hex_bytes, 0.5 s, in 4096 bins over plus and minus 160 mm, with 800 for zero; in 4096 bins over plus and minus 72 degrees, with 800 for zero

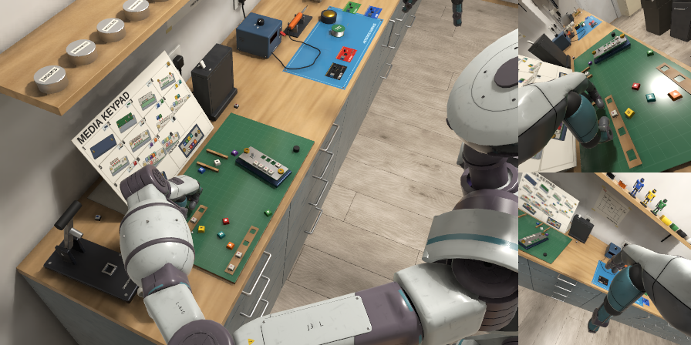R 486 692 1161, 0 100 0, -86 0 51, 119, tips 21 -14 152, 30 130 154, 6 130 155. L -192 1060 738, -3 100 -5, -43 -5 -90, 10, tips 25 -37 133, 26 -80 135, 8 -54 93. Camera 1097, 1 77 64, 100 -1 0

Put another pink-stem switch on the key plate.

7FF8008008008008000008008008008008008008008008008D07F2916800800800EA1800800800800800800800800800
